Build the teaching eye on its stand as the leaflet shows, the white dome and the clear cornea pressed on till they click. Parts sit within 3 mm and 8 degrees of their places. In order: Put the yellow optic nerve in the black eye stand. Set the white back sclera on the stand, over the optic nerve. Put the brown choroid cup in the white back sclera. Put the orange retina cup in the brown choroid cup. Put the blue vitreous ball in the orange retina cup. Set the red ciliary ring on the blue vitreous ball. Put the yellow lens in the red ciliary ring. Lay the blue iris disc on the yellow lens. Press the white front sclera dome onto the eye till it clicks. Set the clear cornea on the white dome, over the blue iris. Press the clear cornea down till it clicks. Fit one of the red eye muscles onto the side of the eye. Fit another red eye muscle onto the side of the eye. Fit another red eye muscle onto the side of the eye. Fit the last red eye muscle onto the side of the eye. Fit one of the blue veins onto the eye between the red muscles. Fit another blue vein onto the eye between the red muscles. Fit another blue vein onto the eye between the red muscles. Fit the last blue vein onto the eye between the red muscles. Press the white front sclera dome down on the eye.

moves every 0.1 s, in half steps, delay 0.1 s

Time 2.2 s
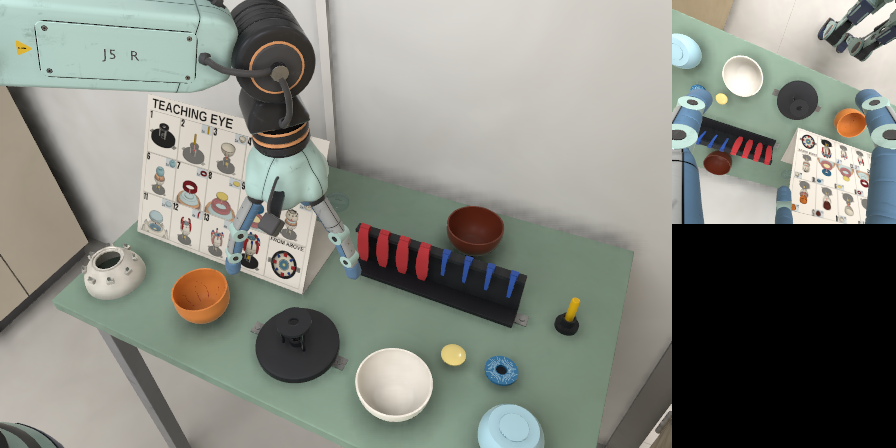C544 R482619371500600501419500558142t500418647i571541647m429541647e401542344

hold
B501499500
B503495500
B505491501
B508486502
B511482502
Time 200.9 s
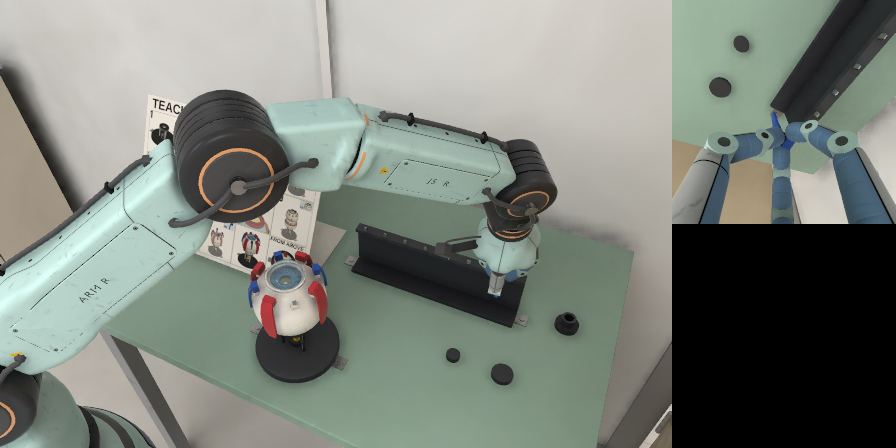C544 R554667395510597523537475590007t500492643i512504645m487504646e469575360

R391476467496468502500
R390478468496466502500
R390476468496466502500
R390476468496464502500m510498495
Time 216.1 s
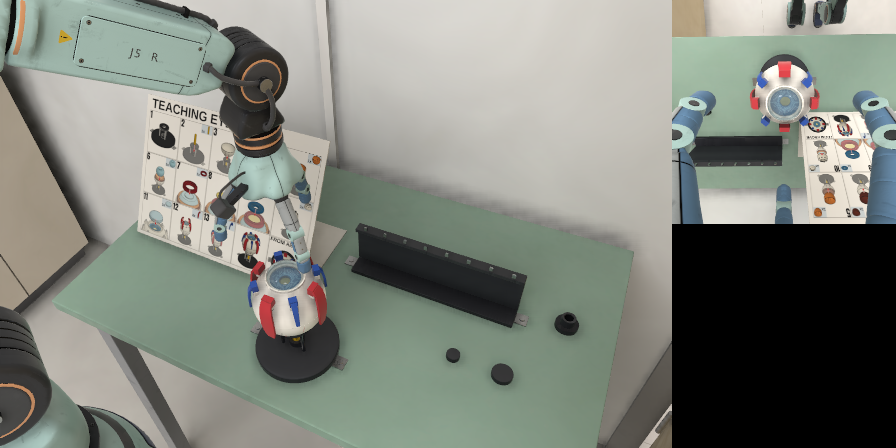C544 R472635393500600501448500585142t500421647i569540647m432539647e407536347

done
